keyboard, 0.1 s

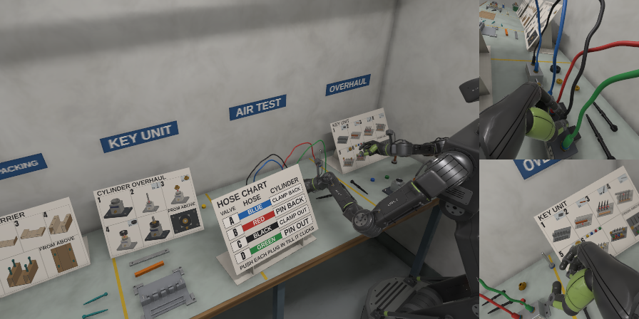R 576 851 1407, -85 50 17, 21 2 98, 12, tips 17 28 107, 17 66 108, 6 44 74, -10 40 66, -21 39 60. L 217 969 1294, -29 61 73, 93 0 37, 0, tips 16 -36 124, 16 -57 126, 7 -45 63, -10 -43 56, -22 -42 50. Base. Camera 1055, -2 52 85, 100 5 0

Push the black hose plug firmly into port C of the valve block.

R> x1 L> r2
